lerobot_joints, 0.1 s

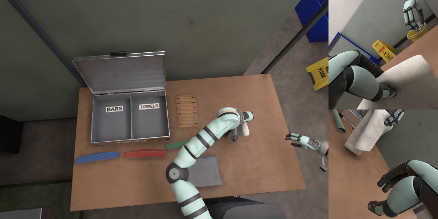R joints 102 96 -119 127 21 -2 70, 456 -241 962, 24 24 -94, 67 66 34, 28, tips 13 19 104, 18 60 105, 3 59 105. L joints 79 42 -50 86 114 -69 -2, 559 7 1045, 7 -20 -98, -27 94 -21, 4, tips 12 -26 106, 18 -43 106, 3 -43 105. Torso joints 237. Base. Camera 339 402 1891, 34 -4 -94, -9 -100 0
{"right_j1.pos": 102.3, "right_j2.pos": 96.2, "right_j3.pos": -118.5, "right_j4.pos": 126.6, "right_j5.pos": 20.8, "right_j6.pos": -2.1, "right_j7.pos": 69.8, "right_grip.pos": 35, "right_thumb_x.pos": 12.6, "right_thumb_y.pos": 18.7, "right_thumb_z.pos": 104.4, "right_index_x.pos": 17.8, "right_index_y.pos": 60.2, "right_index_z.pos": 104.9, "right_middle_x.pos": 3.3, "right_middle_y.pos": 59.3, "right_middle_z.pos": 105.3, "left_j1.pos": 79.3, "left_j2.pos": 42.2, "left_j3.pos": -49.7, "left_j4.pos": 85.6, "left_j5.pos": 114.2, "left_j6.pos": -69.5, "left_j7.pos": -1.6, "left_grip.pos": 5, "left_thumb_x.pos": 12.4, "left_thumb_y.pos": -26.0, "left_thumb_z.pos": 105.8, "left_index_x.pos": 17.9, "left_index_y.pos": -42.9, "left_index_z.pos": 105.7, "left_middle_x.pos": 3.3, "left_middle_y.pos": -43.1, "left_middle_z.pos": 105.3, "t1.pos": 237.3, "forward.pos": 0.0, "left.pos": 0.0, "turn_left.pos": 0.0}

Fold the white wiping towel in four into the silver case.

{"right_j1.pos": 102.4, "right_j2.pos": 96.1, "right_j3.pos": -118.5, "right_j4.pos": 126.6, "right_j5.pos": 20.8, "right_j6.pos": -2.2, "right_j7.pos": 69.8, "right_grip.pos": 35, "right_thumb_x.pos": 12.3, "right_thumb_y.pos": 18.1, "right_thumb_z.pos": 104.2, "right_index_x.pos": 17.9, "right_index_y.pos": 60.5, "right_index_z.pos": 105.0, "right_middle_x.pos": 3.3, "right_middle_y.pos": 59.2, "right_middle_z.pos": 105.3, "left_j1.pos": 82.8, "left_j2.pos": 44.4, "left_j3.pos": -51.2, "left_j4.pos": 87.0, "left_j5.pos": 111.2, "left_j6.pos": -69.5, "left_j7.pos": 7.4, "left_grip.pos": 0, "left_thumb_x.pos": 17.9, "left_thumb_y.pos": -64.9, "left_thumb_z.pos": 85.9, "left_index_x.pos": 14.9, "left_index_y.pos": -18.5, "left_index_z.pos": 91.9, "left_middle_x.pos": 3.9, "left_middle_y.pos": -31.6, "left_middle_z.pos": 98.7, "t1.pos": 237.2, "forward.pos": -0.1, "left.pos": 0.0, "turn_left.pos": 0.0}
